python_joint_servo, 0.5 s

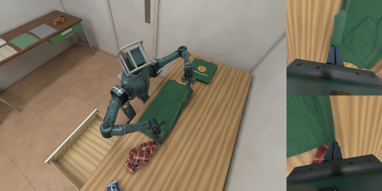R joints 114 54 -111 111 86 -69 -41, 498 -230 879, 35 5 -93, 92 14 36, 4. L joints 124 64 -101 119 99 -93 -28, 417 273 974, 26 3 -96, -95 -14 -26, 3. Torso joints 257. Base. Camera 621 -521 1902, -40 41 -82, 75 66 -4
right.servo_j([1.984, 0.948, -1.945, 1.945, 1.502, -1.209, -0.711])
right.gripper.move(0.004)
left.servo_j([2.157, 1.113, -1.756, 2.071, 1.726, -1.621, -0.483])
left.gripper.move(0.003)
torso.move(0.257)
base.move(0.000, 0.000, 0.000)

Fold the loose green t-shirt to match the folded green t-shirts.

right.servo_j([1.987, 0.962, -1.946, 1.971, 1.485, -1.206, -0.697])
right.gripper.move(0.002)
left.servo_j([2.164, 1.135, -1.746, 2.115, 1.729, -1.626, -0.458])
left.gripper.move(0.001)
